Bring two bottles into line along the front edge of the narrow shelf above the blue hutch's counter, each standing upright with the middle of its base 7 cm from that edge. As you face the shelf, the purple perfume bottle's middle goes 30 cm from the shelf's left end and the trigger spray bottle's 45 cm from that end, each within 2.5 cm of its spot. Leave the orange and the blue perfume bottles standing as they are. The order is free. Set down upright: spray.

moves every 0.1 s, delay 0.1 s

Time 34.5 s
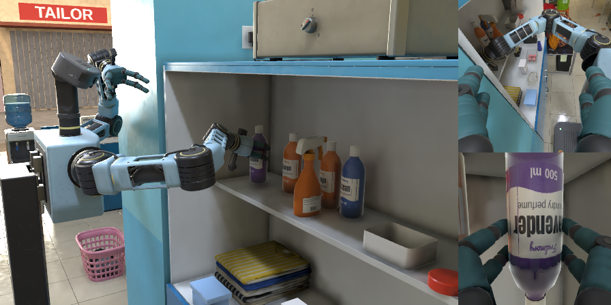C512 R525574609565537567428500570053t518466630i519535631m481535631r481466631e478561497 L416519607559544432421514440111t519566631i519434631m481434631r481566631e374559684

R518499433500509501500e478503453
R520499439500509500500
R521499445499508500500
R518499452499507500500
R516500459499506500500
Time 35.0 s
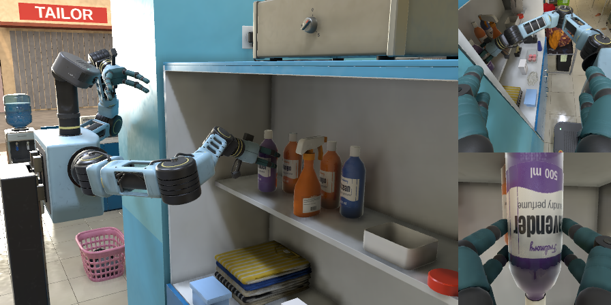C512 R532575584572537558437500578053t518466630i519535631m481535631r481466631e470563479 L416519606559544433421514440111t519566631i519434631m481434631r481566631e374559684

R512503467
R509506475500503500500
R505509484
R502510491500502500500t500515497i500474494m500474494r500525494
Rt500505500i500491499m500491499r500509499
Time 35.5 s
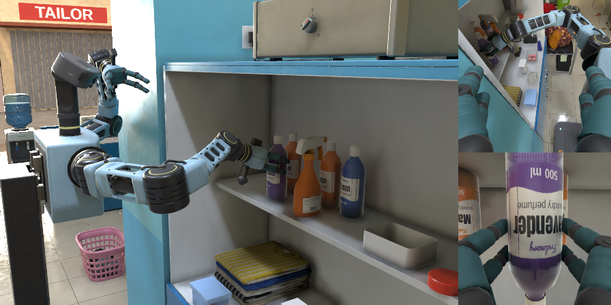C512 R537577571575538554442500581053t518466630i519535631m481535631r481466631e464565472 L416519606559544433421514440111t519566631i519434631m481434631r481566631e374559684

R498504499t500499500i500501500m500501500r500499500
Rt500497500i500503500m500503500r500497500
Rt500495500i500504500m500504500r500495500
Rt500486500i500514500m500514500r500485500
Rt500486500r500485500
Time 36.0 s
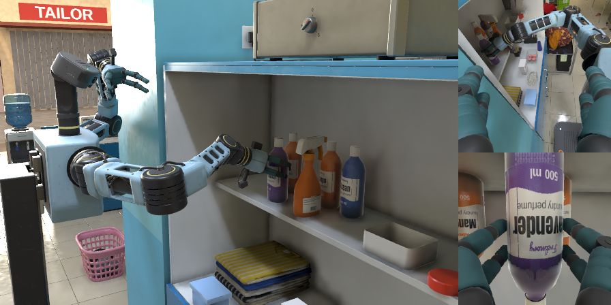C512 R537579570576537553443500582060t518462631i519538631m481539631r481463631e464566471 L415519606559544433421514440111t519566631i519434631m481434631r481566631e374559684

Rt500491500i500509500m500509500r500490500
Rt500498500m500502500r500497500
hold
hold
R499499500
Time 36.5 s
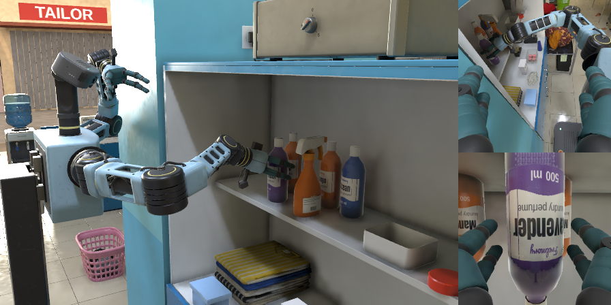C512 R538579570576538553443500582083t518450631i519549631m481550631r481450631e464566471 L416519606559544433421514440111t519566631i519434631m481434631r481566631e374559684

R499499501
hold
hold
hold
hold
R494499497
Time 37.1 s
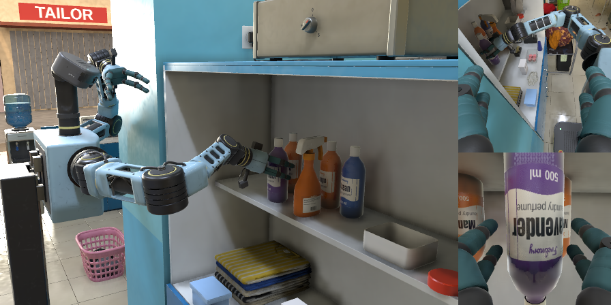C512 R538579570576538553443500582083t518450631i519549631m481549631r481450631e464566472 L416519606559544433421514440111t519566631i519434631m481434631r481566631e374559684

R490498494
R484498489
R478497485
R470496479
R465495475499500501500
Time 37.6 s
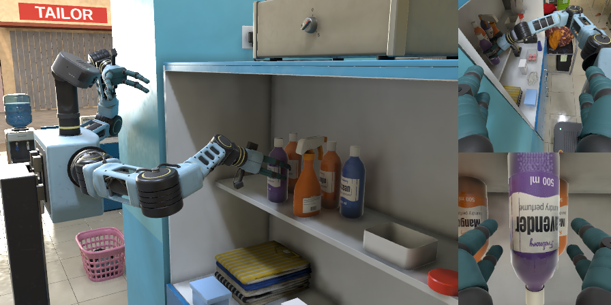C512 R532578566576538553443500582083t518450631i519549631m481549631r481450631e460567467 L416519606559544433421514440111t519566631i519434631m481434631r481566631e374559684

R460493472498500503500
R458493471497500505500
R460493472495500507500
R465494476494499508500
R473495482495499507500
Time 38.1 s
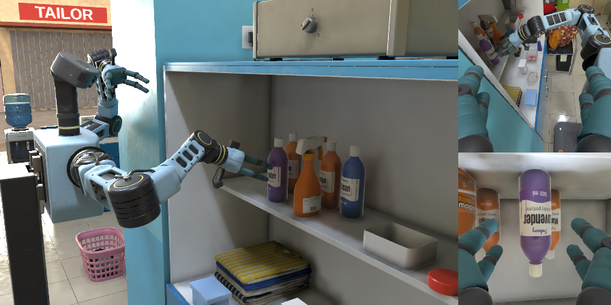C512 R518576557574543552443500582083t518450631i519549631m481549631r481450631e450568459 L416519606559544433421514440111t519566631i519434631m481434631r481566631e374559684

R480496488496499506500
R488498493
R493498497498500502500
hold
R498499499
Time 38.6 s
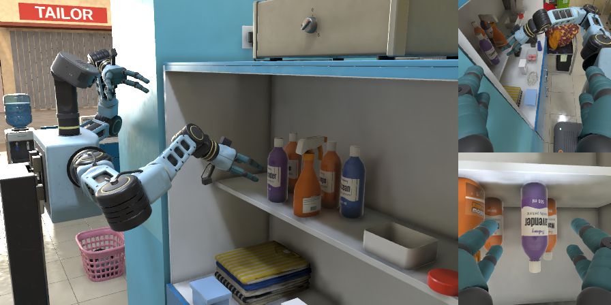C512 R512575553571550550442500582083t518450631i519549631m481549631r481450631e445568457 L416519606559544433421514440111t519566631i519434631m481434631r481566631e374559684

hold
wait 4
R500500500
hold
hold
hold
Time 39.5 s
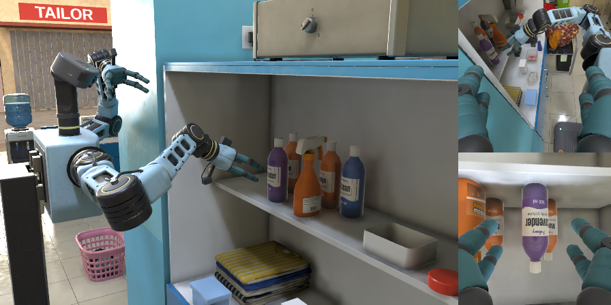C512 R512575552571550550443500582083t518450631i519549631m481549631r481450631e446568457 L416519606559544433421514440111t519566631i519434631m481434631r481566631e374559684

R498499500
hold
hold
hold
hold
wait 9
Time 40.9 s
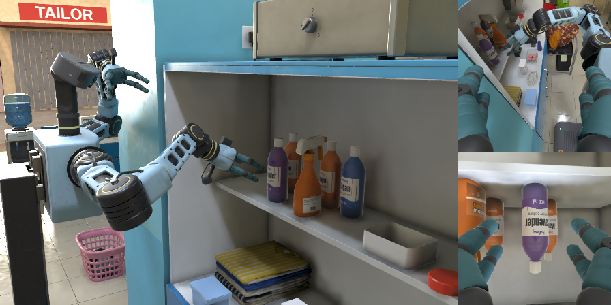C512 R512575552571550550443500582083t518450631i519549631m481549631r481450631e446568457 L416519606559544433421514440111t519566631i519434631m481434631r481566631e374559684

hold
hold
hold
hold
hold
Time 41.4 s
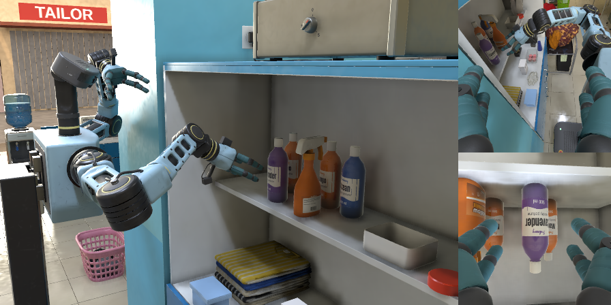C512 R512575552571550550443500582083t518450631i519549631m481549631r481450631e446568457 L416519606559544433421514440111t519566631i519434631m481434631r481566631e374559684

done
